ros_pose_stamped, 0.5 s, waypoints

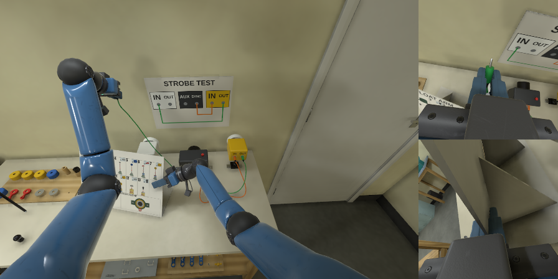R 591 213 148, -4 90 -43, 84 -20 -50, 7. L 761 323 507, 74 0 -67, 0 -100 0, 12. Base. Camera 114 -4 841, 74 -4 -67, -5 -100 0
right_pose: {position: {x: 0.5909, y: 0.2133, z: 0.1483}, orientation: {x: -0.737, y: -0.414, z: -0.241, w: 0.476}}
right_gripper: {position: 0.0072}
left_pose: {position: {x: 0.7610, y: 0.3225, z: 0.5065}, orientation: {x: -0.914, y: -0.001, z: -0.406, w: 0.001}}
left_gripper: {position: 0.0116}
base: {forward: 0.0000, left: 0.0000, turn_left: 0.000}

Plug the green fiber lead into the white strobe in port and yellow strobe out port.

right_pose: {position: {x: 0.5678, y: 0.1588, z: 0.1479}, orientation: {x: -0.733, y: -0.421, z: -0.233, w: 0.481}}
right_gripper: {position: 0.0004}
left_pose: {position: {x: 0.7594, y: 0.3232, z: 0.5004}, orientation: {x: -0.916, y: -0.001, z: -0.402, w: 0.001}}
left_gripper: {position: 0.0000}
base: {forward: -0.0001, left: 0.0000, turn_left: 0.000}
